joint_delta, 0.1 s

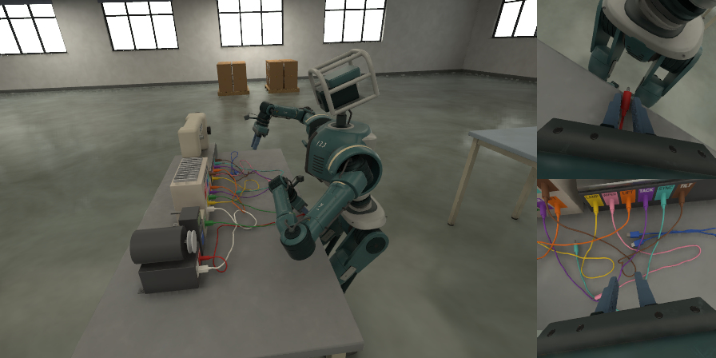R joints 95 96 -73 130 -86 87 26, 356 -371 171, 37 6 -93, 17 -99 0, 29. L joints 62 37 -82 131 -77 82 -69, 172 56 16, -58 -22 -78, -36 93 0, 20. Torso joints 344. Base. Camera 417 1030 672, -8 -89 -45, -99 11 -3

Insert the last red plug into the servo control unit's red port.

L500500500500501500500480 B500500500
